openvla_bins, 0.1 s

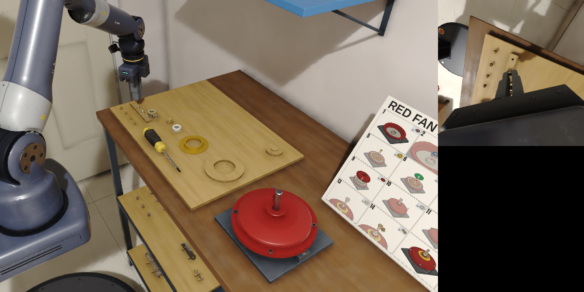R -265 -166 1248, -4 78 62, 30 -58 76, 8. Base. Camera 715, 3 -78 -62

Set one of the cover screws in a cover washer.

141 133 113 128 128 128 0 128 128 128
